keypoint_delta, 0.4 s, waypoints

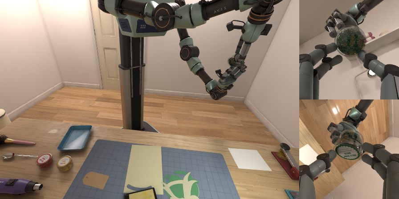R 373 120 572, 21 87 45, 40 -49 77, 44, tips 0 -31 145, 12 30 147, -12 30 147. L 383 169 586, -15 -83 -54, -90 34 -27, 31, tips 0 24 146, 12 -29 148, -12 -19 146. Camera 542, 2 51 86, 100 -4 0

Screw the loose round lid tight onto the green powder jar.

R500500500498503496502498504t500497500i500501500m500502500 L500500500514494504486504496t500494499i500508498m500500500
